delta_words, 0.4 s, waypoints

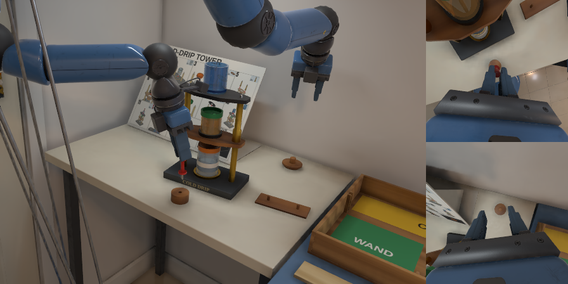R 277 308 1069, 9 88 46, 98 0 -19, 48. L -35 412 857, 26 96 12, 45 -1 -89, 13. Base. Camera 540, 3 40 91, 100 -8 0

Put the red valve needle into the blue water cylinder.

R right 0 L right 2 up 143 away 1 tipaway 2 tipright 7 close 13 B500500500
